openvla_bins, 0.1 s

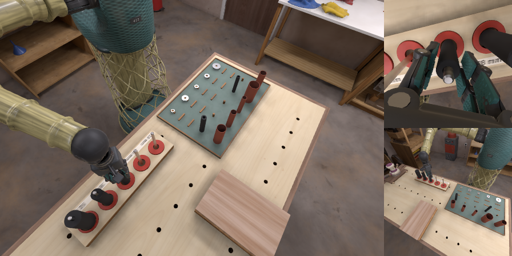R -264 162 674, -3 51 86, -91 34 -23, 39. Base. Camera 1697, 4 -51 -86

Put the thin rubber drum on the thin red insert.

128 126 125 128 128 128 88 128 128 128
